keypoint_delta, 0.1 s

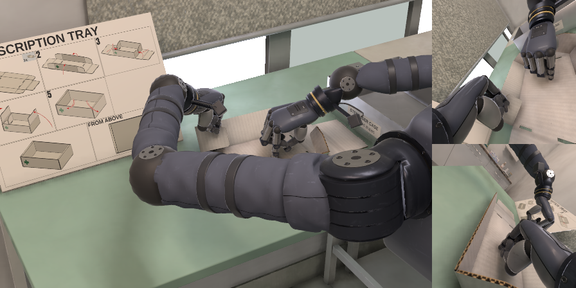R 116 867 1307, -33 94 6, -89 -29 -34, 0, tips 21 44 80, 18 46 124, 6 43 75, -10 40 66, -22 39 59. L -13 823 1344, 13 97 22, -49 26 -83, 0, tips 21 -44 80, 17 -47 124, 6 -44 74, -10 -40 66, -22 -39 60. Base. Camera 882, -1 54 84, 100 1 0

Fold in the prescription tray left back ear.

R498515501505500499504501499t500500500i499508502m500500501r500500500l500500500 L500510518499499501499499501t500500500i500499500m500500500r500500500l500500501
